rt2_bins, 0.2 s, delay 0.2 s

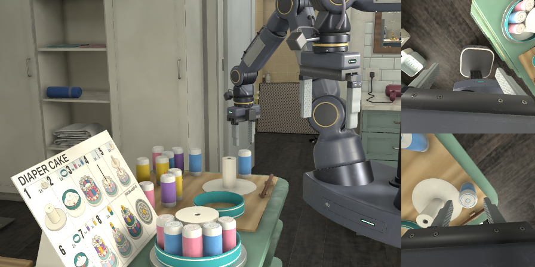R 115 -554 137, 0 0 -100, -99 -15 0, 59. L 415 161 376, 0 0 -100, 0 -100 0, 110. Base. Camera 1102 884 576, -48 -85 -23, -87 50 -2

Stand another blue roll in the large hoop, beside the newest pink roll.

0 128 128 118 128 128 128 118 128 128 128 128 128 128 0 128 128 128
